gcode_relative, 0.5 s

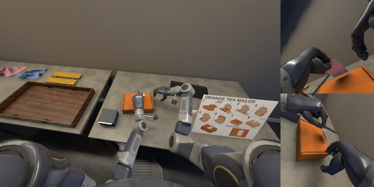R 546 -144 920, 12 19 -97, 53 82 23, 47, tips 15 16 124, 20 77 126, 4 78 126, -13 79 122, -28 80 109. L 535 1 962, 86 5 -50, -50 -6 -87, 0, tips 15 -41 125, 24 -52 125, 6 -53 125, -10 -43 56, -22 -42 51. Base. Head 0 52. Camera 109 -1 1525, 62 0 -78, 0 -100 0

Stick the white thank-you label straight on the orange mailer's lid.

T1 G91 G1 X18.9 Y22.8 Z-0.8 A-5.7 B3.7 C3.8 S47.1
T2 G91 G1 X-3.6 Y-0.9 Z-20.1 A-0.1 B0.0 C0.4 S0.0
